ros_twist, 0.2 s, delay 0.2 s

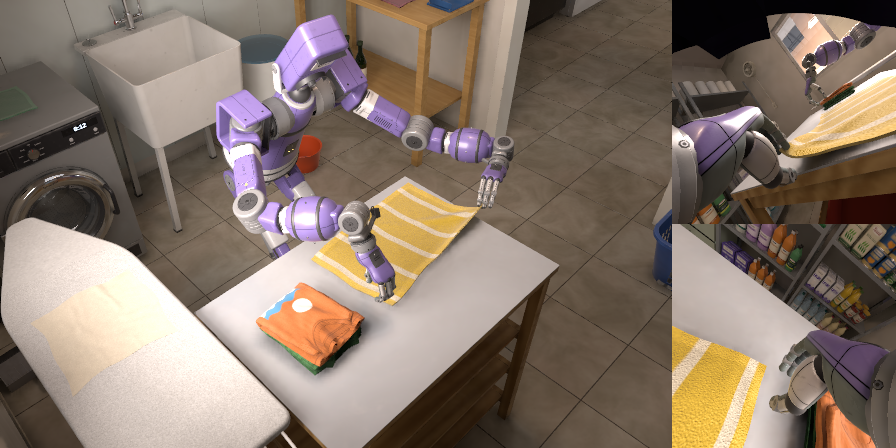R 660 -229 895, -19 0 -98, 98 -1 -19, 40, tips 15 19 125, 21 74 125, 4 75 125, -13 75 122. L 633 276 861, 28 -63 -73, -30 67 -68, 31, tips 15 -24 124, 21 -69 126, 4 -70 126, -13 -70 122. Base. Camera 1401 -1027 2102, -55 49 -67, 69 72 -3

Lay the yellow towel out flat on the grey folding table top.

right_twist: {linear: {x: -0.049, y: 0.004, z: 0.075}, angular: {x: -0.02, y: -0.20, z: 0.00}}
right_gripper: {position: 0.043}
right_thumb: {thumb_x: 0.000, thumb_y: 0.000, thumb_z: 0.000}
right_index: {index_x: 0.000, index_y: 0.000, index_z: 0.000}
right_middle: {middle_x: 0.000, middle_y: 0.000, middle_z: 0.000}
right_ring: {ring_x: 0.000, ring_y: 0.000, ring_z: 0.000}
left_twist: {linear: {x: -0.026, y: 0.004, z: 0.089}, angular: {x: 0.27, y: 0.14, z: 0.39}}
left_gripper: {position: 0.047}
left_thumb: {thumb_x: 0.000, thumb_y: 0.000, thumb_z: 0.000}
left_index: {index_x: 0.000, index_y: 0.000, index_z: 0.000}
left_middle: {middle_x: -0.001, middle_y: -0.009, middle_z: -0.002}
left_ring: {ring_x: 0.000, ring_y: 0.000, ring_z: 0.000}
cmd_vel: {linear: {x: 0.000, y: 0.000}, angular: {z: 0.00}}
